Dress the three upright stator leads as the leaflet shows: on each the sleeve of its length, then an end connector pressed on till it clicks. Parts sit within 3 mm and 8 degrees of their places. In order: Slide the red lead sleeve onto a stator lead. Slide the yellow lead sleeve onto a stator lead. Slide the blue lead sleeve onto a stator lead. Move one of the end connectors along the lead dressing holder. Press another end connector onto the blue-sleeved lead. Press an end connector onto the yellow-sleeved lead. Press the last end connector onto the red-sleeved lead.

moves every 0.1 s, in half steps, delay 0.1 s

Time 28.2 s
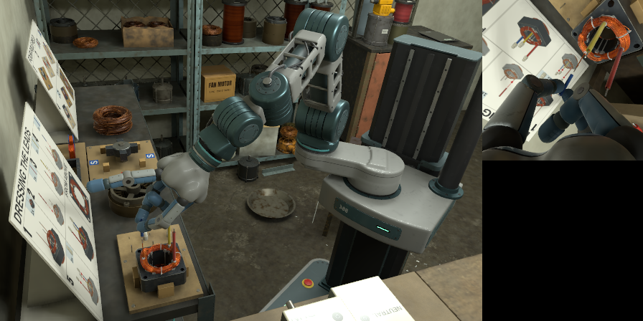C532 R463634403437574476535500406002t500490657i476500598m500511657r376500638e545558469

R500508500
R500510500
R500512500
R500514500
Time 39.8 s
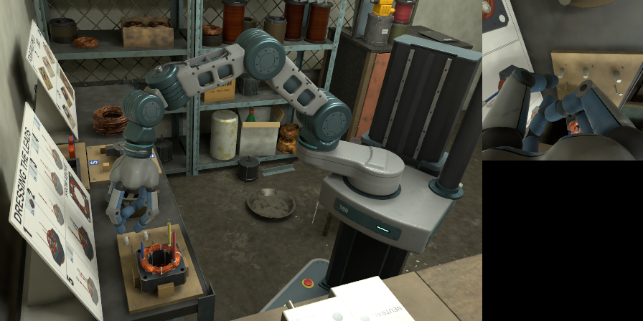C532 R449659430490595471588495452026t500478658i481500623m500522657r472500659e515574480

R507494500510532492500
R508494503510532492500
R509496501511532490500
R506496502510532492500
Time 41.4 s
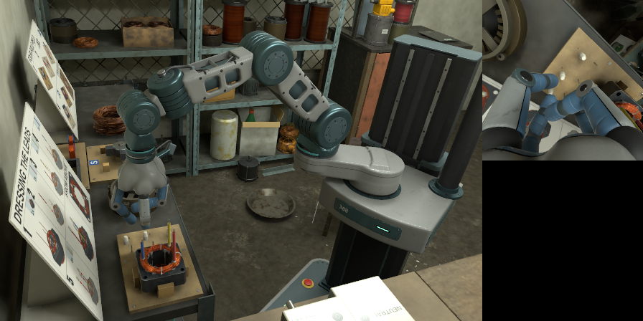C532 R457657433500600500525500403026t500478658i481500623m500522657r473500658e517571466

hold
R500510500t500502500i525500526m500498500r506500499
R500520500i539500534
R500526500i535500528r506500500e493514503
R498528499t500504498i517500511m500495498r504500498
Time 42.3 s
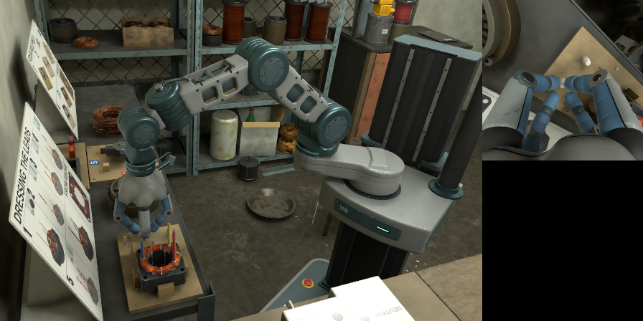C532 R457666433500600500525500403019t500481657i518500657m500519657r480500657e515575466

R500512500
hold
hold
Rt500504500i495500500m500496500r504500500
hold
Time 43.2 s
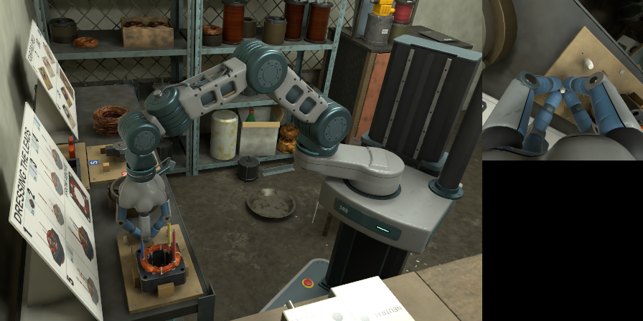C532 R456668433500600500525500403011t500485657i514500658m500515657r485500657e515576466

Rt500505500i499500500m500495500r501500500
Rt500501500i497500499m500499500r502500499
Rt500511493i481500489m500484490r518500489
Rt500521485i467500476m500469477r533500477
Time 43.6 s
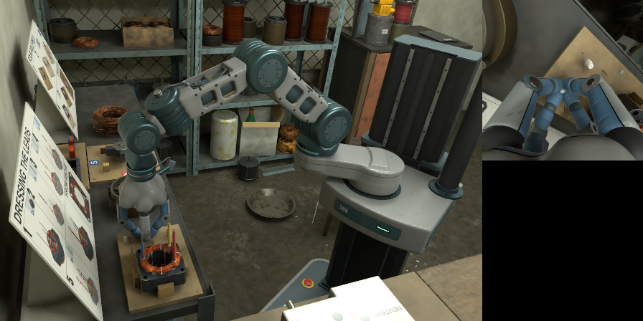C532 R456668433500600500525500403006t500487658i513500658m500512658r487500658e515576466

R500496500t500527480i459500465m500461466r541500466
R500476500i460500466m500462467r539500467
R501454498i461500467m500462468
R504432486t500525483
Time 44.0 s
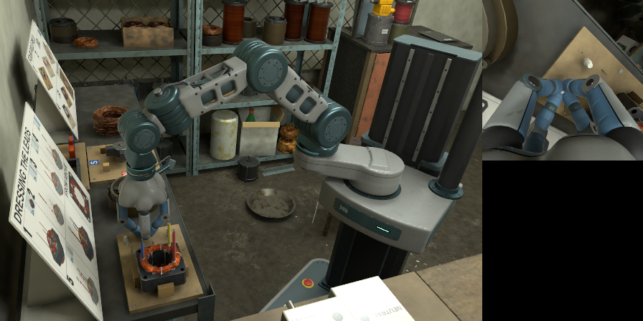C532 R456666433500600500525500403002t500490656i510500657m500510657r489500657e515575466

R504416472r539500468
R508414455
R511418443
R513426428
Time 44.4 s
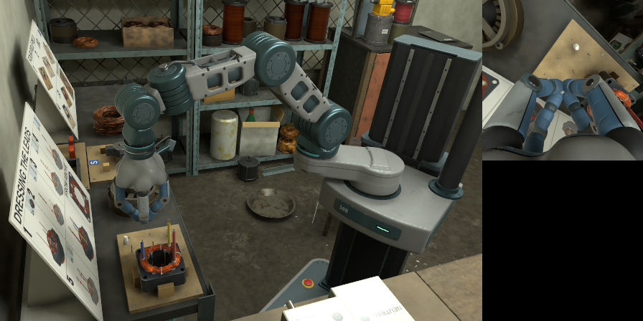C532 R457650428500600499525500403002t500490656i510500657m500510657r489500657e519571464

R515434422
R516448420
R514464423
R511486438
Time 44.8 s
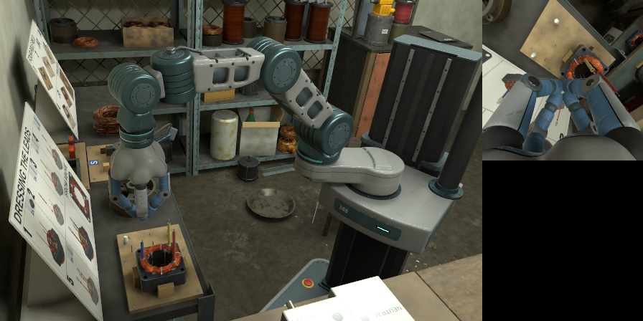C532 R460636414500600500525500403002t500490656i510500657m500510657r489500657e520571453

R508504458
R503506481
hold
hold
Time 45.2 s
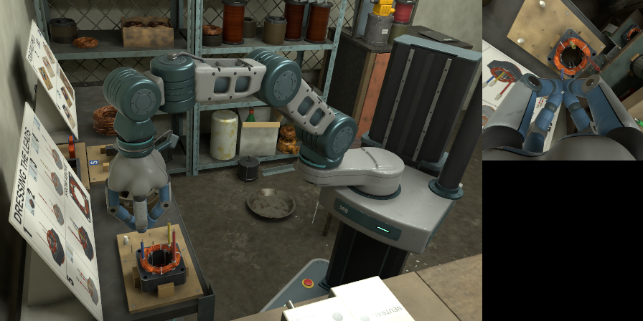C532 R462634402500600500525500403002t500490656i510500657m500510657r489500657e519574446

hold
R500508500
R500518500
R500520500
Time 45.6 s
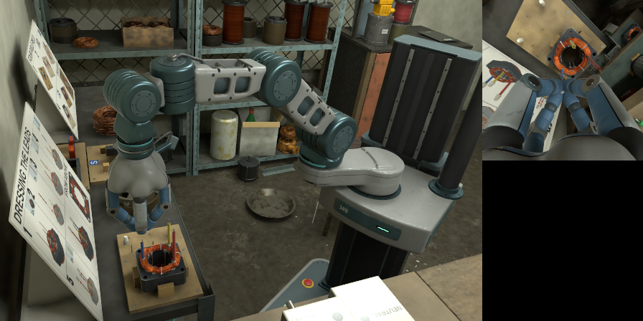C532 R462635402500600500525500403002t500490656i510500657m500510657r489500657e519574446

R500518500
R500516500
R500514500
R500512500
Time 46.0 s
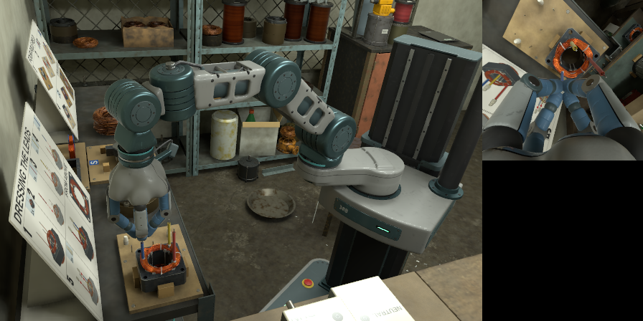C532 R462639402500600500525500403002t500490656i510500657m500510657r489500657e519575446

R500512500
R499514502
R500516500
R498518499
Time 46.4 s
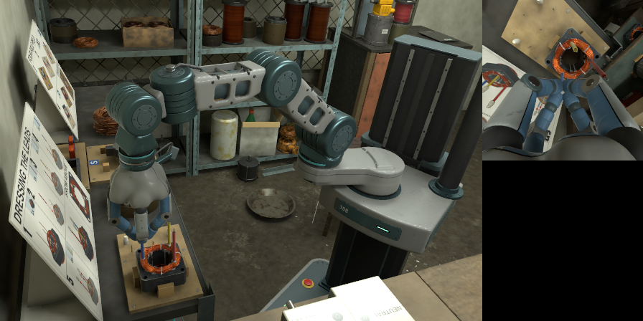C532 R462641402500600499525500403002t500490656i510500657m500510657r489500657e519575446

R497520501
R497520501
R498514499e497508505
hold
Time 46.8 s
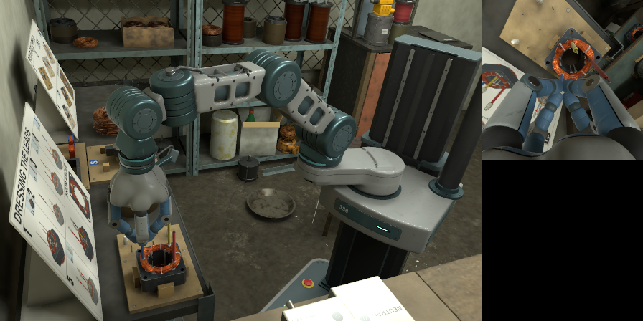C532 R462642402500600499525500403002t500490656i510500657m500510657r489500657e519575446

hold
R497510501
R497504501
R497500501
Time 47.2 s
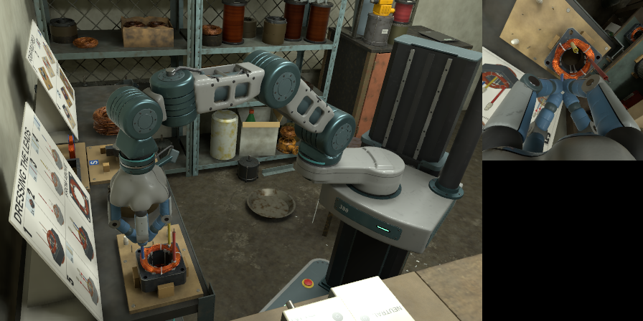C532 R462642402500600500525500403002t500490656i510500657m500510657r489500657e519575447

R497498501
R498496499
hold
hold
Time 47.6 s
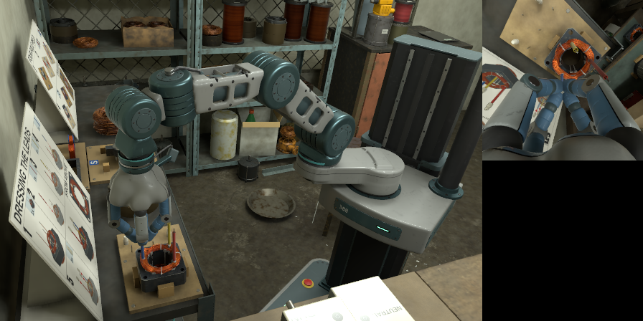C532 R462642402500600500525500403002t500490656i510500657m500510657r489500657e519576447

R500498500t500513493i478500486m500478486r522500487
R500500500t500499500i500500499m500499500r499500500
Rt500498500i502500500m500502500r498500500
R500502500t500496500i504500500m500504500r496500500
R500500500t500494499i508500499m500507499r494500499
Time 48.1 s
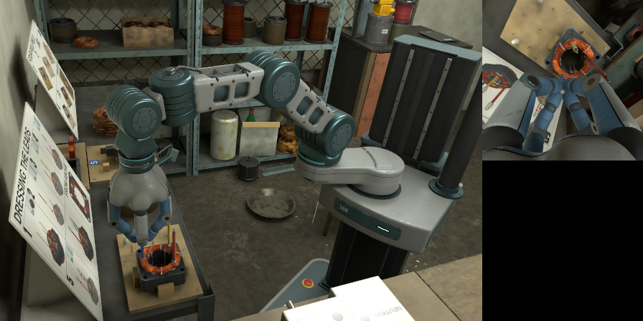C532 R462642402500600500525500403006t500487657i512500658m500512658r487500657e519575447

R500494500t500493501i508500500m500508500r493500500
R500480500t500496501i505500500m500505500r495500500
R498468503
R491472513
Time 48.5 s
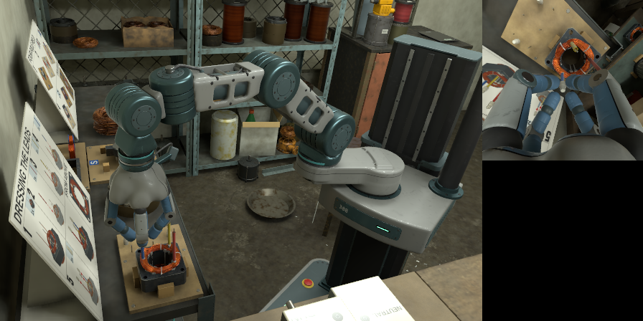C532 R462640402500600500525500403020t500480657i520500657m500520657r481500657e519575447

R482484529500502500500
R469502549500504500500
R462520563500506500500
R458538573500508500500
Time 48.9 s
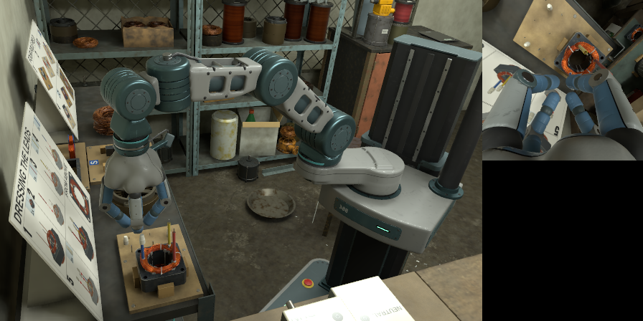C532 R459636406500600500524500403021t500480657i520500657m500520657r480500657e517575450

R457548574500508500500
R459560567500508500500
R465564554500506500500
R479562536502504501500
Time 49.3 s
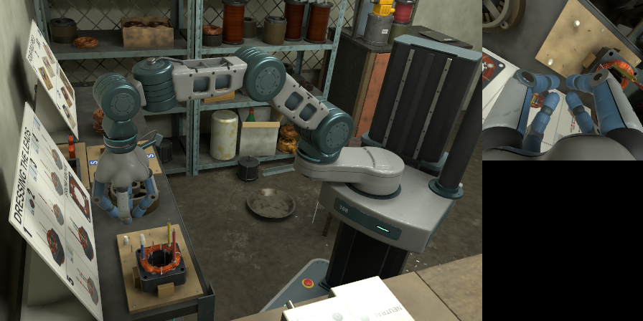C532 R449646423500600500518500402021t500480657i520500657m500520657r480500657e513577458

R488550518
R497528505499502502500
R499510502
hold
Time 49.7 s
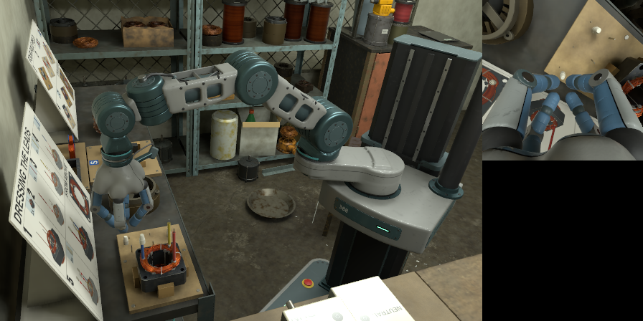C532 R446657428500600500516500401021t500480657i520500657m500520657r480500657e510580460

hold
hold
hold
R501516498
R501532498
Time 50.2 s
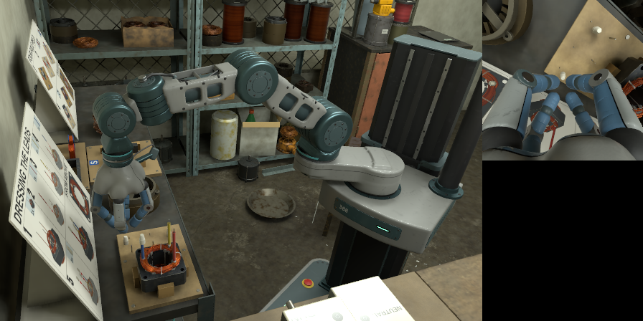C532 R446657429500600500515500401021t500480657i520500657m500520657r480500657e510580460

R500542500
R500540500
R500532500e493516503
R500524500
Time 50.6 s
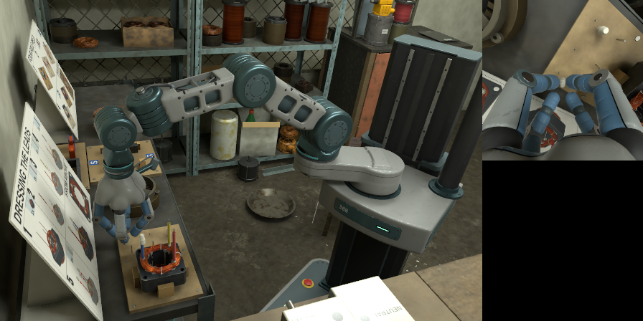C532 R446665429500600500515500401021t500480657i520500657m500520657r480500657e509582460

R499512502
hold
hold
Rt500505500i495500500m500496500r504500500
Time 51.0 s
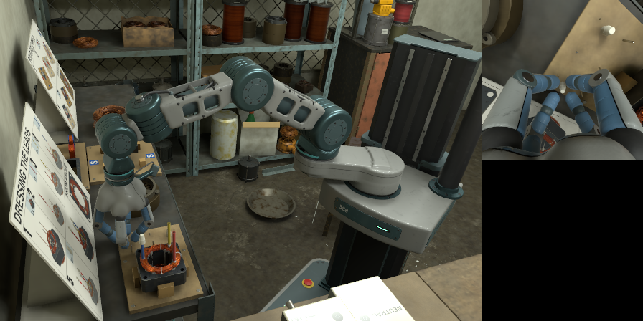C532 R446668428500600500515500401021t500480657i520500657m500520657r480500657e508584460

hold
Rt500505500i495500500m500496500r504500500
Rt500505500i495500500m500496500r504500500
Rt500505500i495500500m500496500r504500500
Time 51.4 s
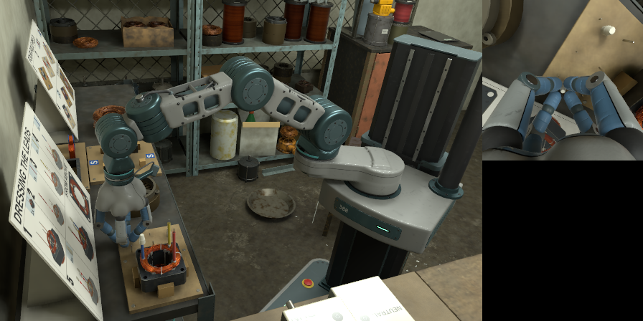C532 R446668429500600500515500401011t500486657i515500657m500516657r484500657e508584460

Rt500505500i495500500m500496500r504500500
Rt500501500i495500500m500501500r504500500
Ri500500499m500501500r505500500
Rt500507496i490500494m500490495r508500495
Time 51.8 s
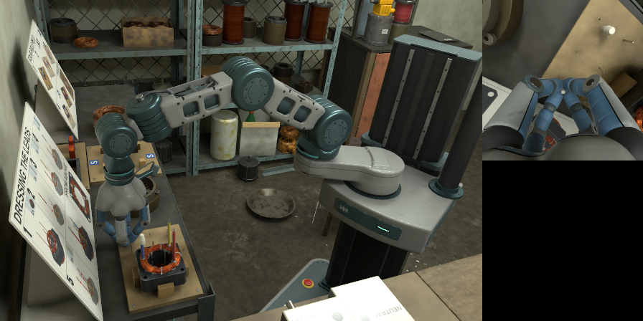C532 R446668429500600500515500401008t500488658i512500659m500515658r487500658e508584460

Rt500518489i474500483m500474484r523500484
Rt500522486i468500478m500469479r529500479
Rm500470480
R500496500t500519488
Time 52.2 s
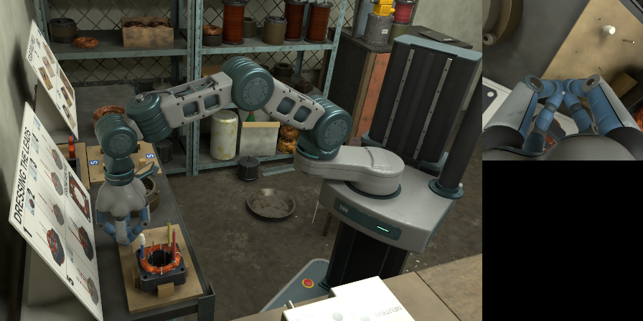C532 R446668429500600500515500401003t500491656i510500657m500513657r489500656e508584460

R501476498i471500479
R504450498
R513426494
R522410488
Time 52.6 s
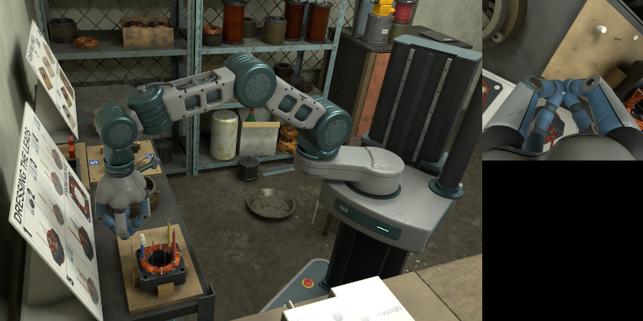C532 R447661428500600499515499401003t500491656i510500657m500513657r489500656e509582460

R536406478t500520488i469500478m500468478r529500479
R550410470t500523485i465500474m500465474r533500475
R562416464t500525483i462500470m500462470r536500471
R568424461t500526482i461500468m500460468r537500469
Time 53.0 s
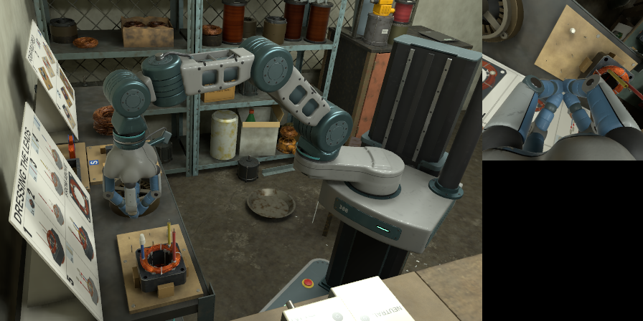C532 R455641423499600499515499401002t500492656i510500657m500513657r489500656e517572460

R571438460
R568454461
R556478469e527484496
R538498477t500524484i464500471m500462471r535500472e517494499
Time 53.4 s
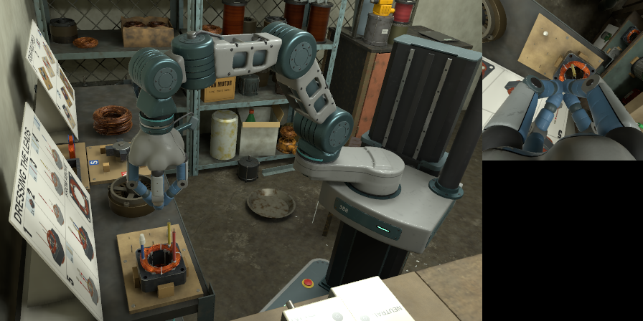C532 R470629415499600499516500401002t500492656i510500657m500513657r489500656e527564459

R518504490t500521486i467500475m500466474r532500476e507498500
Rt500518489i471500480m500470479r528500480
hold
R500500500
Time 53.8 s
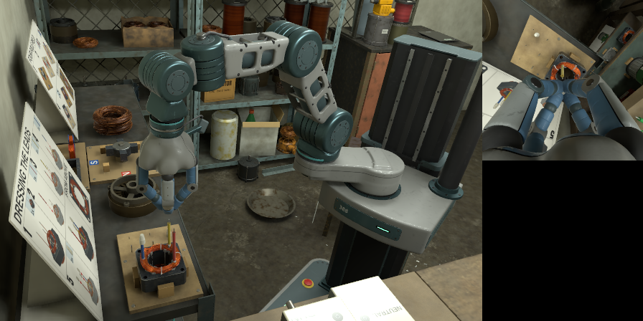C532 R474629413500600500515500401002t500492656i510500657m500513657r489500656e530563459

R500502500
R502510501
R502518501
R502520501
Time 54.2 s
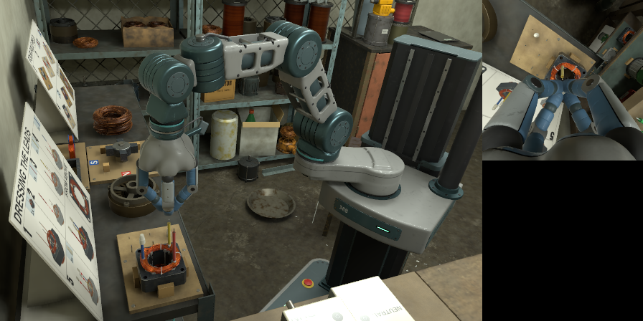C532 R474631413500600500515500401003t500491657i510500657m500513657r489500656e529563459

R500518500
R500516500
R500514500
R500512500
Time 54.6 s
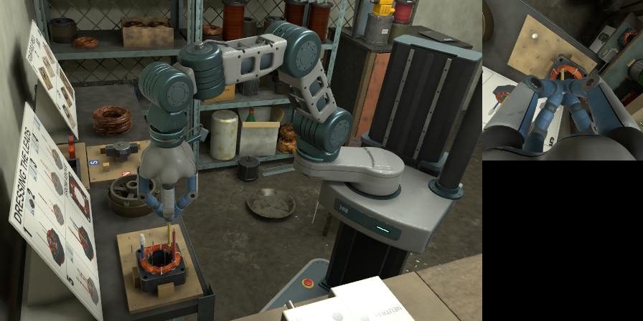C532 R474634413500600500515500401003t500491657i510500657m500513657r489500656e529563459

R500512500
R499514497t500519488i469500477m500467477r530500478
R499516497t500522486i465500473m500464473r533500475
R498520499t500524484i462500469m500461469r536500471
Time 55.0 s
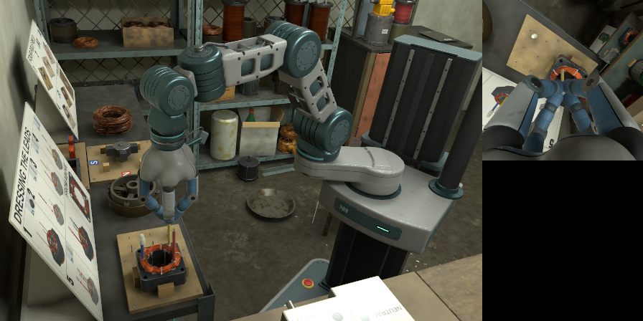C532 R474636413500600499515499401002t500491657i510500657m500513657r489500656e529563459

R498520499t500525482i461500467m500460466r538500468
R499518497
R499514497
hold
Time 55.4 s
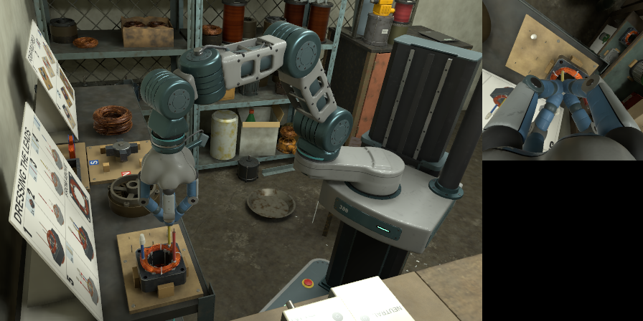C532 R474638413500600499515499401002t500492656i510500657m500513657r489500656e529564459

hold
R499510497
R499504497
R499500497
R499498497
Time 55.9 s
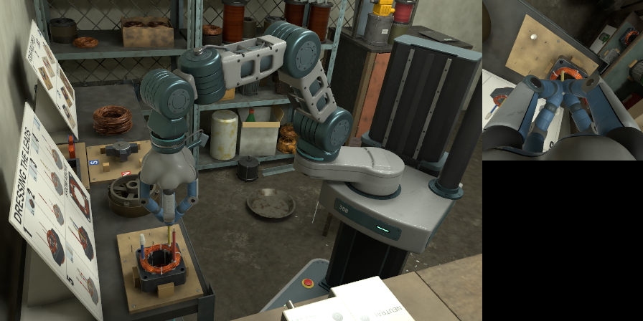C532 R474638413500600500515500401002t500492656i510500657m500513657r489500656e529564459

R499496497
hold
Rt500524484m500459466r538501468
hold
Rt500519488i469501477m500467476r530501477
R499498497t500507497i489500494m500488494r511500494
R500500500t500499500i501500500m500501500r499500500
Rt500497500i503500500m500503500r497500500
R500502500t500496499i504500499m500505499r495500499
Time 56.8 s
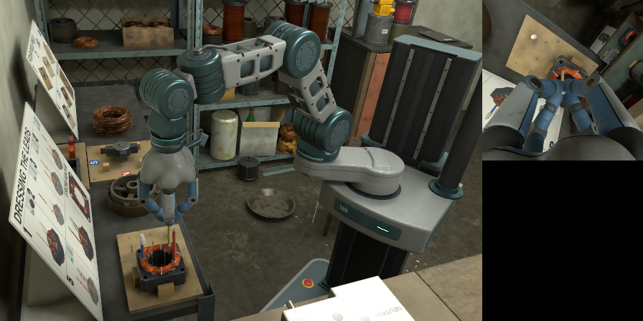C532 R474637413500600500515500401004t500491657i511500657m500513657r488500657e529563459

R500500500t500491500i508500500m500508500r492500500
R500494500t500491500i508500500m500505500
R500478500t500494501i505500501m500502501r497500501
R499466502i502500500m500499500
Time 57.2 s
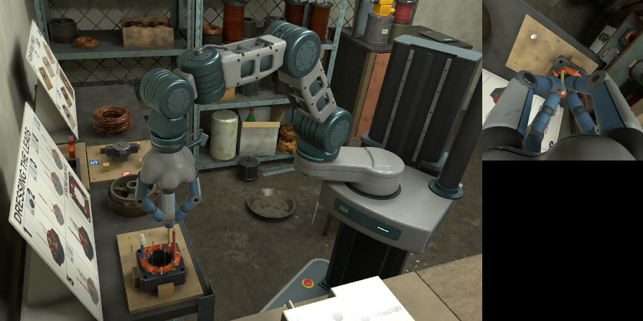C532 R474637413500600500515500401020t500482657i518500657m500521657r481500657e529563459

R496470517500506500500
R493484536500512500500
R490504556500524500500
R489520562500532500500
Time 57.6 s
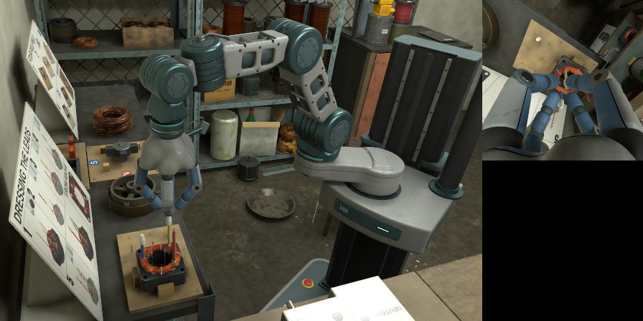C532 R473631417500600499511499401022t500479658i520500657m500520657r480500657e530562461

R489530557501536498500
R491536551501538498500
R493544543500538500500
R495548537500538500500e493504522
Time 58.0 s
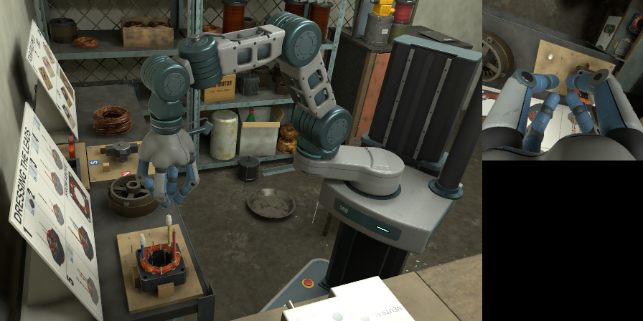C532 R471637429500600500485500401022t500479658i520500657m500520657r480500657e530560468

R496556528500536500500e490508515
R495562523500536500500e488508507
R497562515502530501500e487510501
R499556509502520501500
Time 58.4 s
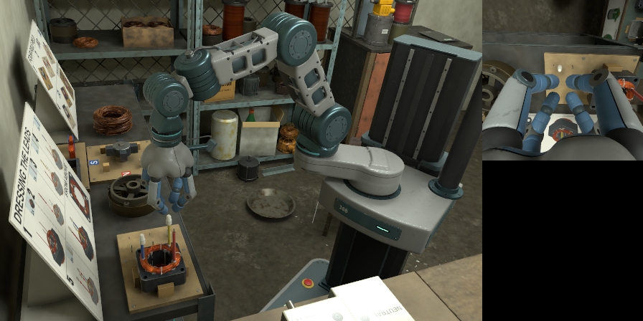C532 R470649436500600500458500409022t500479658i520500657m500520657r480500657e528562471

R501534506500510500500
hold
hold
hold
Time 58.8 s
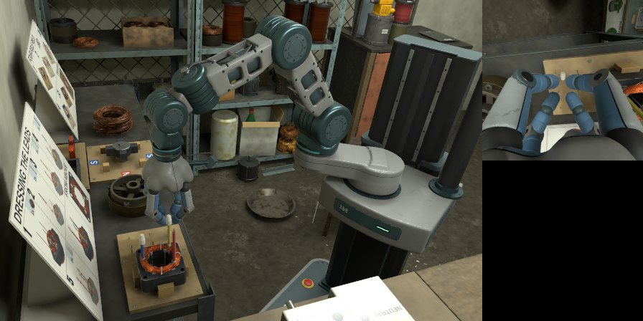C532 R470657437500600500450500414022t500479658i520500657m500520657r480500657e526563471

R498516499
R500534500
R500542500
R500538500
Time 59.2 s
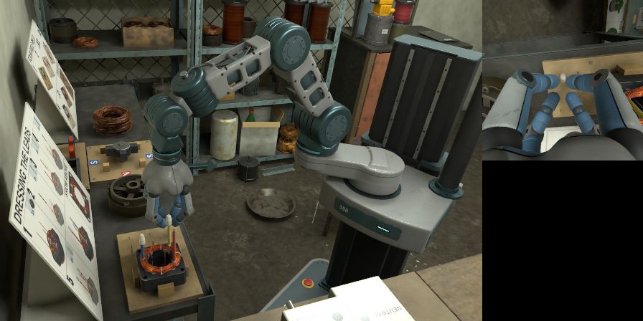C532 R470661437500600500450500414022t500479658i520500657m500520657r480500657e525564470

R500532500
R501524498
R501514498
R500504500
